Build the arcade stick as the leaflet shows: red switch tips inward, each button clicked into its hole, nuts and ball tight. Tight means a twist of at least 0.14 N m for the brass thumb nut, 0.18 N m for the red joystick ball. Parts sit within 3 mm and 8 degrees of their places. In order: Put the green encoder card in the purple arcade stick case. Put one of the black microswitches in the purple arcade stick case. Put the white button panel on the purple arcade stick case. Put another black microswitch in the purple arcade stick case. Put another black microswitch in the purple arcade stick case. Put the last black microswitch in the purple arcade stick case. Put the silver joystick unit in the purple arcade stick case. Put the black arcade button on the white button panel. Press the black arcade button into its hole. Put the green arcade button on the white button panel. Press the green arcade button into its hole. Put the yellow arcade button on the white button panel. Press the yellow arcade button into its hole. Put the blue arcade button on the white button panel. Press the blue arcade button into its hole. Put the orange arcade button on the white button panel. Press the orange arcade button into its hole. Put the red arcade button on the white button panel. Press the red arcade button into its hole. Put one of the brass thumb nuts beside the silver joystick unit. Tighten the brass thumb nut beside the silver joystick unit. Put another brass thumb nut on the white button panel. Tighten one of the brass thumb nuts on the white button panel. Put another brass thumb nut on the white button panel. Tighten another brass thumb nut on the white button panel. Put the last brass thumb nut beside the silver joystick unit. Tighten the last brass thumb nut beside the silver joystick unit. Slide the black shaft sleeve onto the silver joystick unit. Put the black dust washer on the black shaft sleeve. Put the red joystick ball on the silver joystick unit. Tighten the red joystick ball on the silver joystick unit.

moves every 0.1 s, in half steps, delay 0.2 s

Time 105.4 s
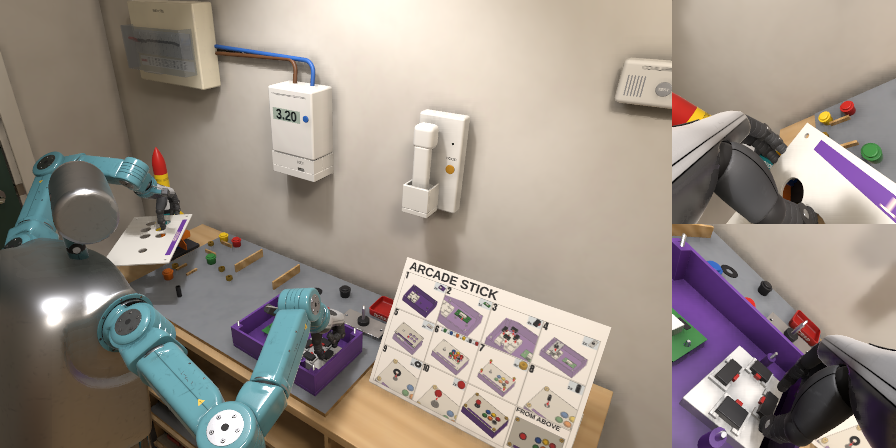C528 R496691465500600500562500578020t515523625i515571626m507544574e460662380 L375665578501600503484503401065t515493624i521412625m504414626e302625576

R500480500
hold
hold
hold
hold
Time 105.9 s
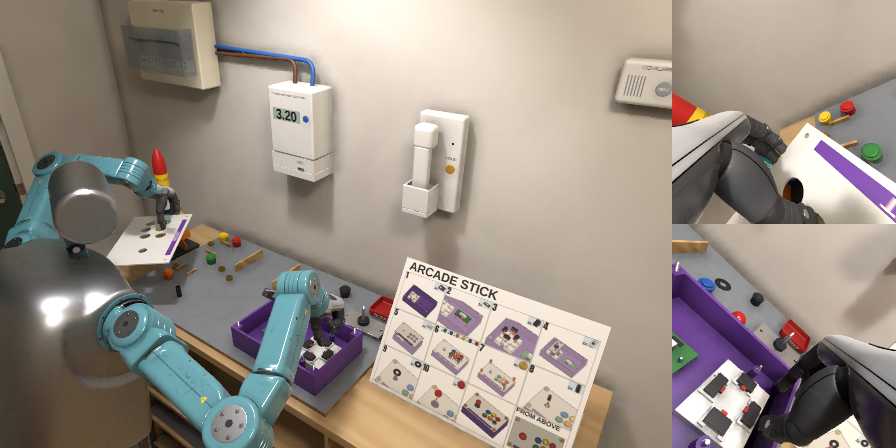C528 R496684465500600500562500578020t515523625i515571626m507544574e461661381 L375665578501600503484503401065t515493624i521412625m504414626e302625576

hold
Rt500497501i500505501m499500505
Rt500486502i501516502m499502520
Rt500474500i504526500m497528544
Rt500471498i504524498m499552545
Rt500478497i506519497m500552528
Ri505510497m503537507
Rm502518500
